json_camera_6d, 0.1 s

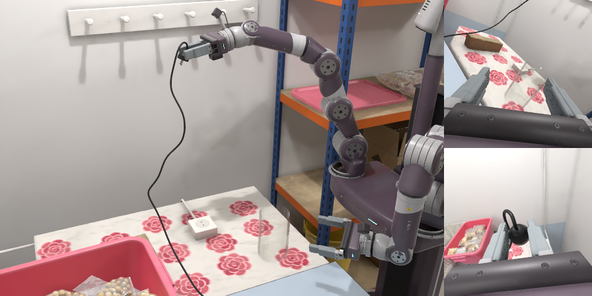R -111 -288 1374, -89 35 -31, -43 -39 81, 34. L 279 249 1316, -90 -12 41, 38 -67 64, 94. Camera 979, 0 -90 -43
{"right": {"position": [-0.111, -0.288, 1.374], "rotation": [-0.166, -0.852, -0.496, -0.434, -0.388, 0.813], "gripper": 0.034}, "left": {"position": [0.279, 0.249, 1.316], "rotation": [-0.200, -0.736, -0.646, 0.378, -0.667, 0.643], "gripper": 0.094}}

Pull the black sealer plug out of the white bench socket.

{"right": {"position": [-0.111, -0.288, 1.374], "rotation": [-0.165, -0.853, -0.495, -0.434, -0.388, 0.813], "gripper": 0.000}, "left": {"position": [0.279, 0.249, 1.316], "rotation": [-0.199, -0.737, -0.646, 0.378, -0.666, 0.643], "gripper": 0.094}}
